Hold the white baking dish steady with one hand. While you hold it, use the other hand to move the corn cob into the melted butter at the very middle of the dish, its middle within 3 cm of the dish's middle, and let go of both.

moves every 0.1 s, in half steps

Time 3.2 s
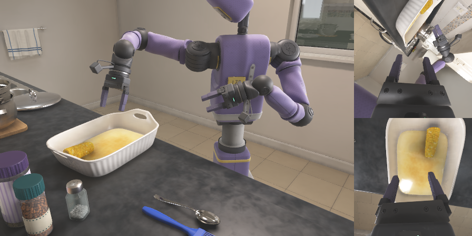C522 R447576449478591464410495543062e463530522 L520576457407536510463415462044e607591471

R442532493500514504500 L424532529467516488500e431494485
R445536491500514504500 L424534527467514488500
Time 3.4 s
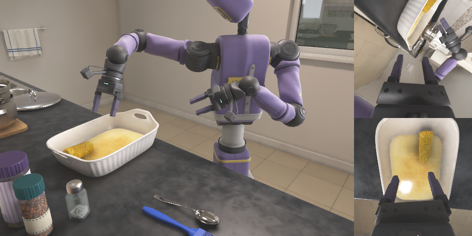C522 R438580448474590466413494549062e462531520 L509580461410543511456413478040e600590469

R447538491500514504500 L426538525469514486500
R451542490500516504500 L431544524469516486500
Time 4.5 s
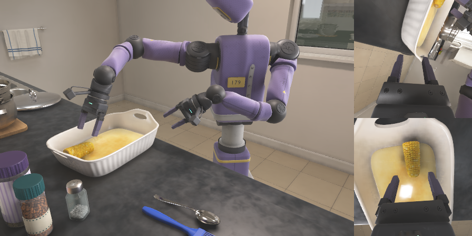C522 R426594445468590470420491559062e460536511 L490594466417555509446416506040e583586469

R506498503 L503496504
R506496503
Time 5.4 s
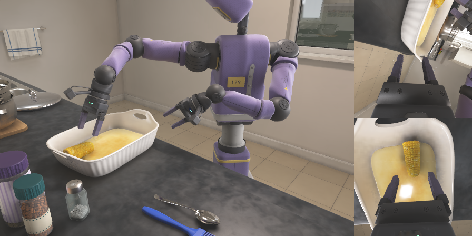C522 R426594445468590470420491559062e460536511 L490594466417555509446416506040e584583465

L496504503e499470476
L485508504e485480490
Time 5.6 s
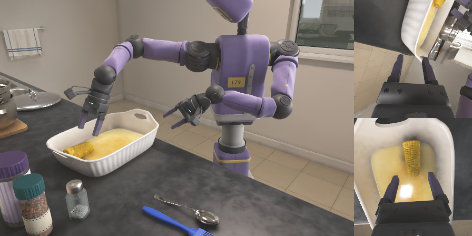C522 R426594445468590470420491559062e460536511 L489595466417555509446416506040e585579462

L477514505e475492503
L469520506e468498512
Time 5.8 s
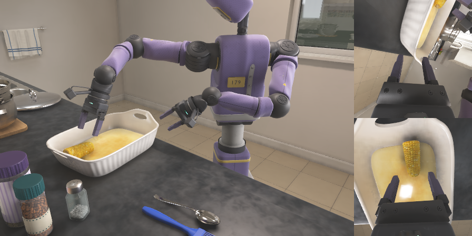C522 R426594445468590470420491559062e460536511 L486597466417555510446416506040e582579462

L469520508e466498514
L473516507500500502495
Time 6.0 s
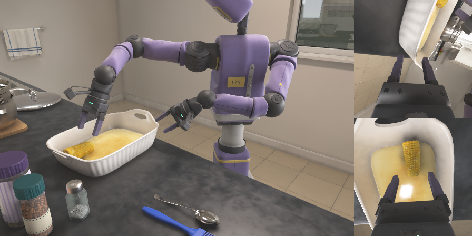C522 R426594445468590470420491559062e460536511 L483599467417555510446416506040e579578464

L479514505
L485510506
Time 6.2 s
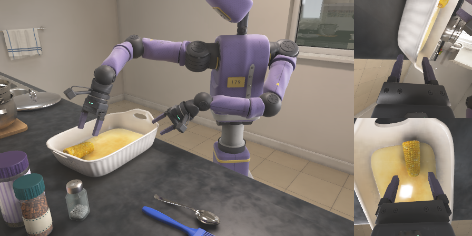C522 R426594445468590470420491559062e460536511 L480601467416554510446416506035e576579465

L493504505
L500500504498500500495
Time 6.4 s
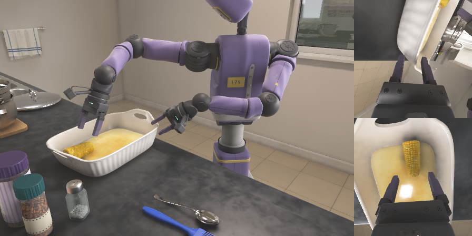C522 R426594445468590470420491559062e460536511 L479601467416554510446416506030e575579466

hold
L504498502500500500495
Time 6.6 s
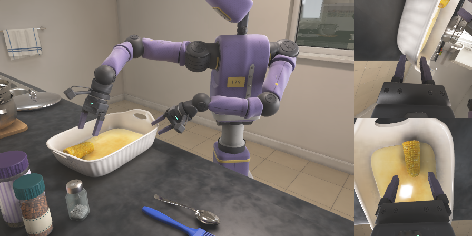C522 R426594445468590470420491559062e460536511 L479601467417554509446416506025e575578466

hold
L502498502500500500495
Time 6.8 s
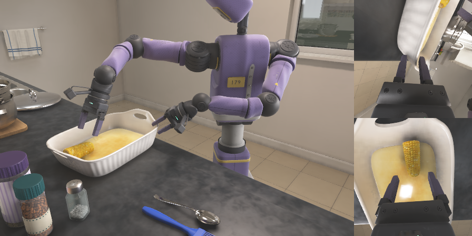C522 R426594445468590470420491559062e460536511 L479601467416554509446416506021e575578466

hold
L502498502500500500495
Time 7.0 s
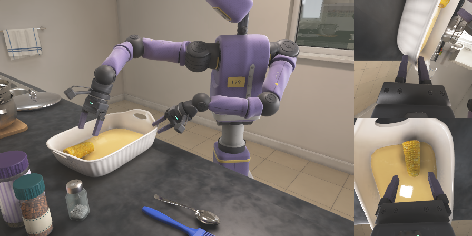C522 R426594445468590470420491559062e460536511 L479601467417554510446416506021e575578466

hold
hold
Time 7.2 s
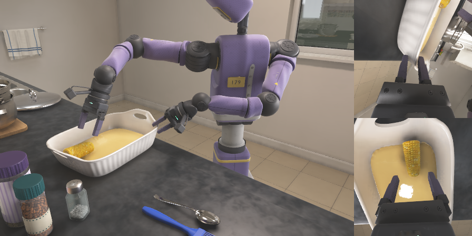C522 R426594445468590470420491559062e460536511 L479601467417555509445416506021e575578466

hold
hold
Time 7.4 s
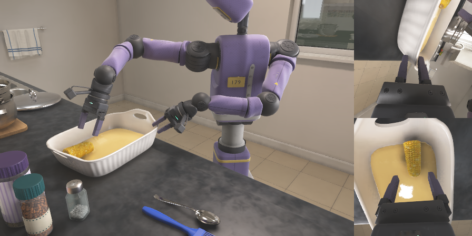C522 R426594445468590470420491559062e460536511 L479601467417555509445416506021e575578466

hold
hold
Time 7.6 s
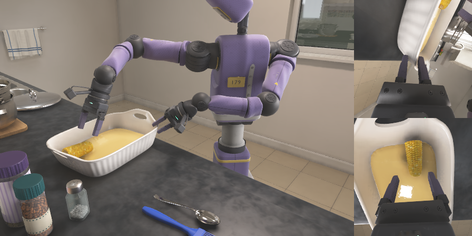C522 R426594445468590470420491559062e460536511 L479601467417555509445416506021e575578466

hold
hold
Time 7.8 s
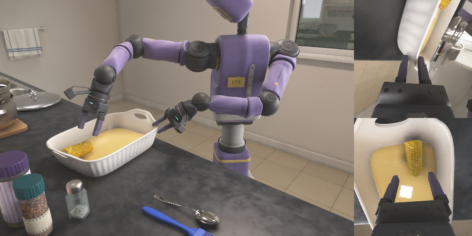C522 R426594445468590470420491559062e460536511 L479601467417555509445416506021e575578466

hold
hold
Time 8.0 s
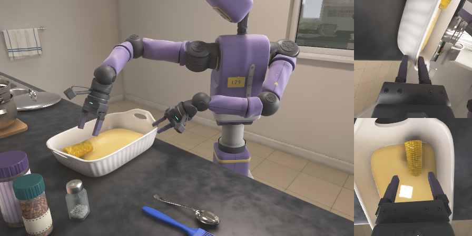C522 R426594445468590470420491559062e460536511 L479601467417555509445416506021e575578466

hold
hold
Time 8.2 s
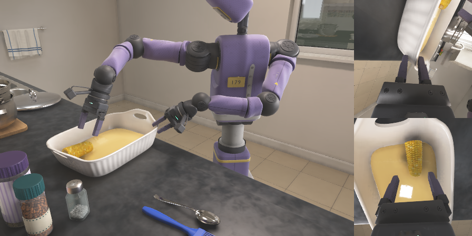C522 R426594445468590470420491559062e460536511 L479601467417555509445416506021e575578466

hold
hold
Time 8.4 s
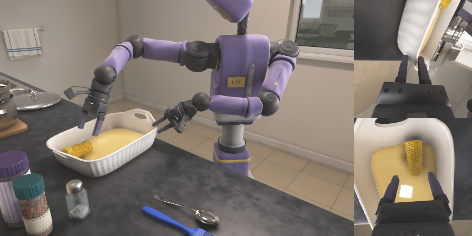C522 R426594445468590470420491559062e460536511 L479601467417555509445416506021e575578466

hold
hold
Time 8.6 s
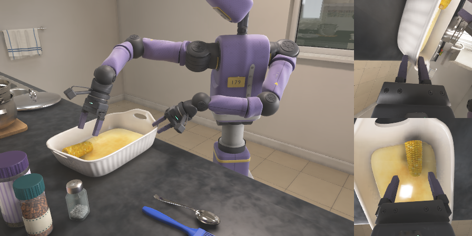C522 R426594445468590470420491559062e460536511 L479601467417555509445416506021e575578466

R496512498
R491526491
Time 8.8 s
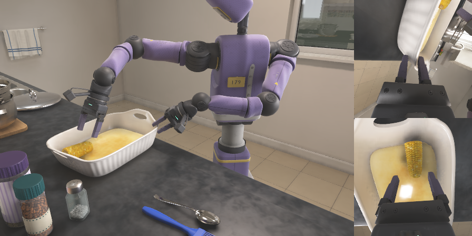C522 R425596444468590470420491559062e460536510 L479601467417555509445416506021e575578466

R488538486
R486546484498500500493
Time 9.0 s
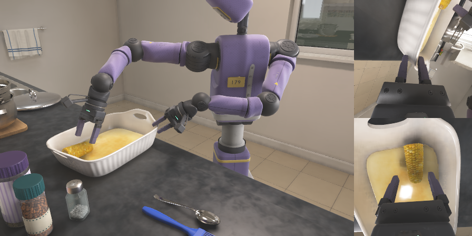C522 R424601442468590470420491559062e459538507 L479601467417555510445416506020e575578465

R486546486 L502500502500500502505
R487538488
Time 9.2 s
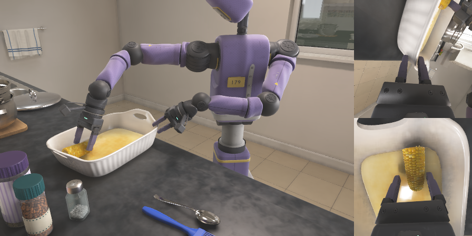C522 R422606441468590469419492559055e459541504 L479601467417555509445416506020e575578465

R491528491500500502493
R495522493
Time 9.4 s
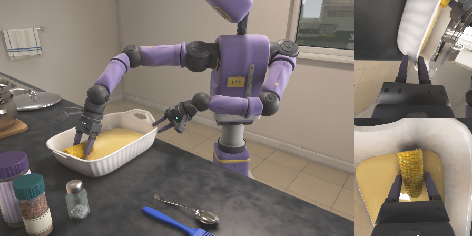C522 R420609439468590469420491559048e459543501 L479601467417555509445416506020e575578465

R498510498500500500493
R502500502
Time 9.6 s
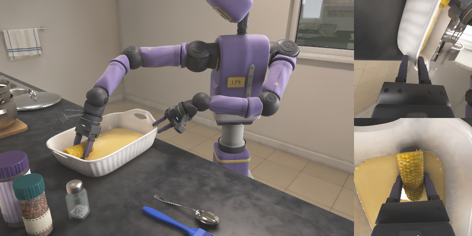C522 R420610439468590469420491559044e459544500 L479601467417555509446416506020e575578466

R504498502500500500493
hold
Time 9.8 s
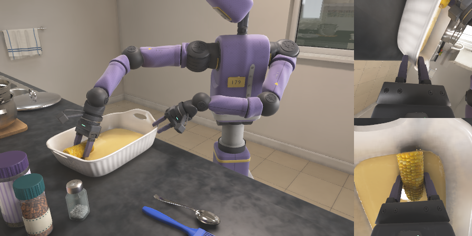C522 R420610439468590470419491559044e459544500 L479601467417555509446416505020e575578466

hold
R502498502498500502504
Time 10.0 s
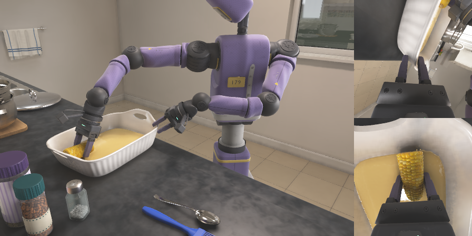C522 R420610439468590469419491559044e459544500 L479601467417555509446416505020e575578466

hold
R504496502500500500500
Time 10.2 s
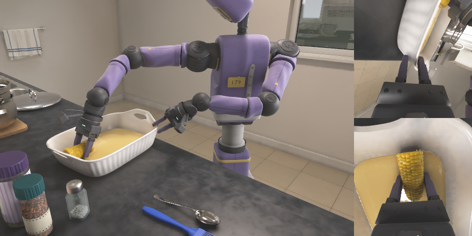C522 R420610439468589469420491559044e459544500 L479601467417555509446416505020e575578466

R504492502
R504486502
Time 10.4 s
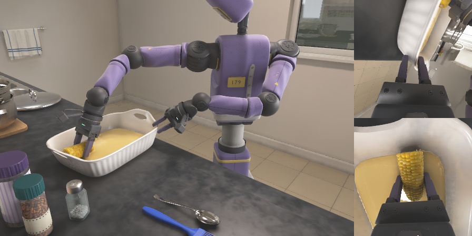C522 R420609439468589469420491559044e459544500 L479601467417555509446416505020e575578466

R505480505
R507478507
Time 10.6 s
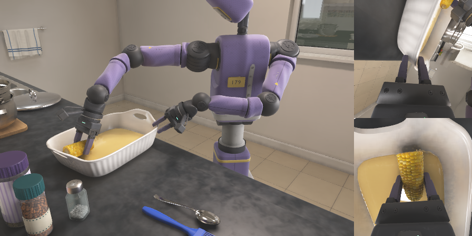C522 R420607439468589469420491559044e459543501 L479601467417555509446416505020e575578466

R511474509
R515476510
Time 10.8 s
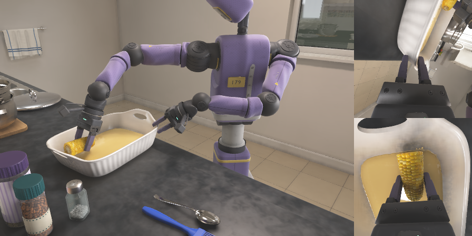C522 R422605440468589469420491559044e459542503 L479601467417555509446416505020e575578466

R511484509
hold
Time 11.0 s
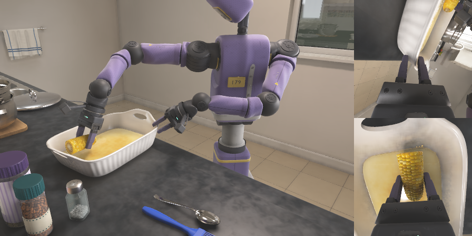C522 R422604441468589469420491559044e459541504 L479601467417555509446416505020e575578466

hold
hold
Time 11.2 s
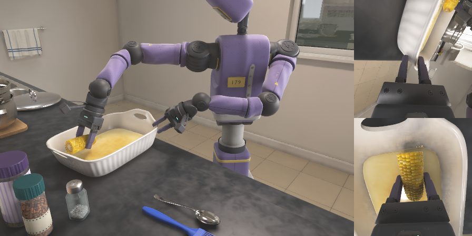C522 R422604441468589469420491559044e459541504 L479601467417555509445416505020e575578466

R524494517
R544492532
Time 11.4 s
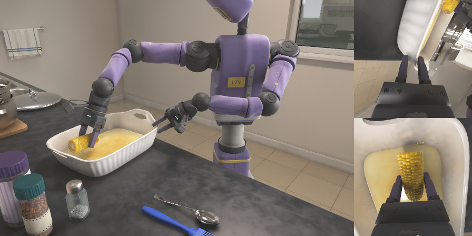C522 R425603443467589469420491559044e459539506 L479601467417555509446416505020e575578466

R555496543e505482543
R561504548500500498500e507482541
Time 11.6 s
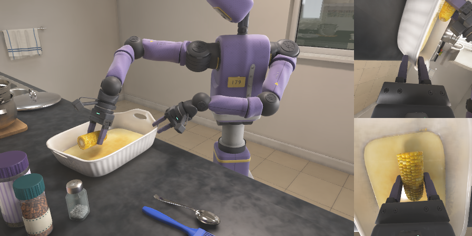C522 R432603448467589468420491559044e459537511 L479601467417555509446416505020e575578466

R555514543
R542526533
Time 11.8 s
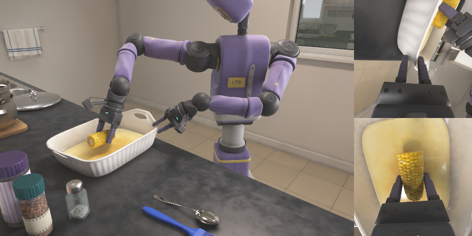C522 R437605452468589468419492559044e460535514 L479601467417555509446416505020e574578466

R526532519
R513528510
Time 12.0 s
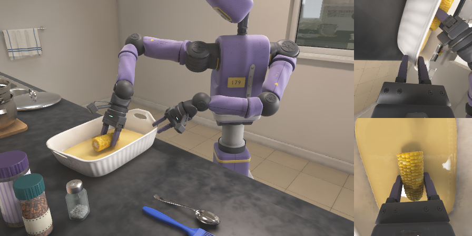C522 R438608453468589469420492559044e460535515 L479601467417555509445416505020e575578465

R505516505
hold
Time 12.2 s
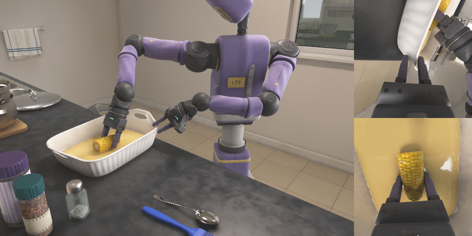C522 R439610453468589469420492559044e460535514 L479601467417555509445416505020e575578465

hold
hold
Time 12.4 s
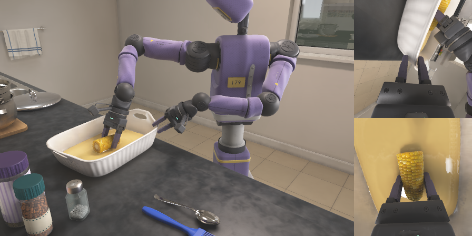C522 R439610453468589469420492559044e460535514 L479601467417555509445416505020e575578466

hold
R504496502500500500525
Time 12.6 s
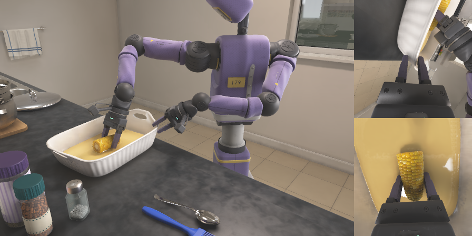C522 R439610453468589469420492559044e460535514 L479601467417555509445416505020e575578466

hold
R504496502
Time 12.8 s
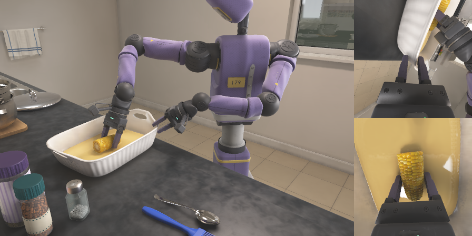C522 R439610453468589469419492559055e460535514 L479601467417555509445416505020e575578465

hold
hold
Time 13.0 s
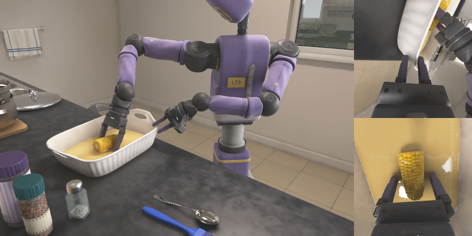C522 R439610453468589469419492559068e460535514 L479601467417555509445416505020e575578465

R502496502 L502500502498502502520
R505488507
